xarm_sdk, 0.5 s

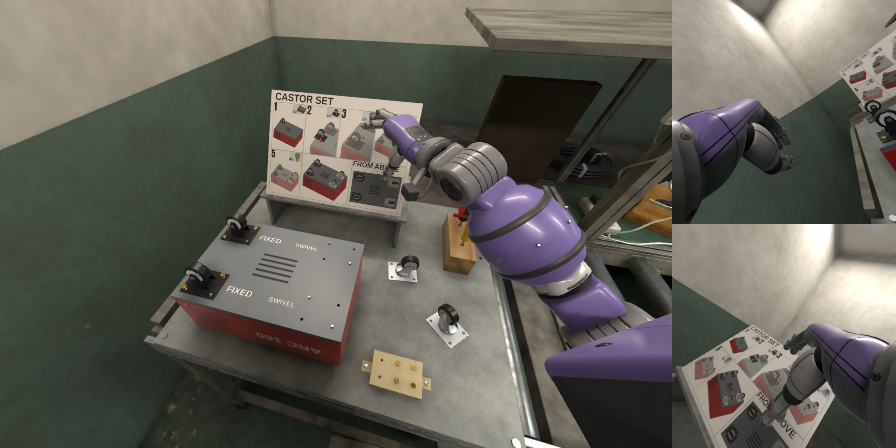R 549 -239 373, 70 12 -71, 70 13 71, 96, tips 15 -12 123, 23 106 124, 6 106 125, -10 40 68. L 340 430 306, 70 -12 -71, -70 12 -71, 18, tips 15 -30 125, 21 -64 125, 4 -63 126, -12 -63 122. Base. Head -15 45. Camera 97 -22 646, 68 -19 -71, -27 -96 0
right.set_servo_cartesian([549.3, -239.2, 372.7, 135.0, 0.3, 100.2])
right.set_gripper_position(850)
right.move_thumb(15.1, -12.2, 123.0)
right.move_index(23.2, 105.5, 124.3)
right.move_middle(6.1, 106.3, 125.3)
right.move_ring(-9.8, 40.3, 68.2)
left.set_servo_cartesian([339.6, 429.7, 306.2, -135.1, 0.1, -99.9])
left.set_gripper_position(160)
left.move_thumb(15.0, -30.4, 124.5)
left.move_index(20.6, -63.6, 125.2)
left.move_middle(3.6, -63.5, 125.6)
left.move_ring(-12.2, -63.2, 121.8)
base.move(0.0, 0.0, 0.0)
head.move(-15.4, 45.1)

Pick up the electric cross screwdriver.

right.set_servo_cartesian([548.4, -295.0, 362.2, 142.8, -2.0, 93.5])
right.set_gripper_position(718)
right.move_thumb(15.2, -2.0, 124.5)
right.move_index(24.1, 95.9, 125.5)
right.move_middle(6.1, 92.1, 125.3)
right.move_ring(-9.7, 40.4, 66.3)
left.set_servo_cartesian([339.4, 429.7, 306.1, -135.1, 0.1, -99.9])
left.move_thumb(15.0, -30.0, 124.5)
left.move_ring(-12.2, -63.3, 121.9)
base.move(-0.1, 0.1, 0.0)
